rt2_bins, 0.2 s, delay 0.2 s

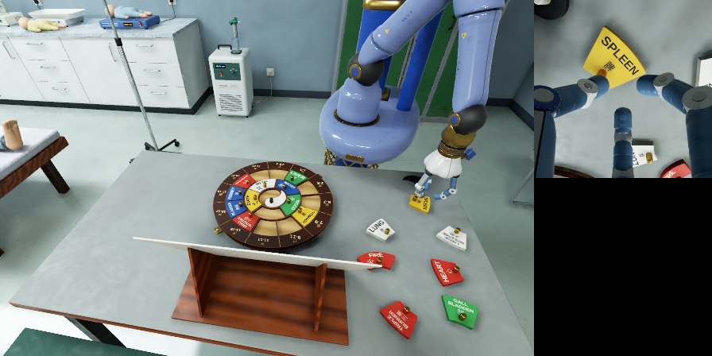R 271 270 72, -3 -2 -100, 97 25 -3, 30, tips 0 -23 147, 20 11 147, -19 11 146. Base. Camera 1010 92 659, -68 -33 -65, -41 91 -3

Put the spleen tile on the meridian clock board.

0 125 124 125 128 128 127 202 128 128 128 128 128 128 128 128 128 128 128 128
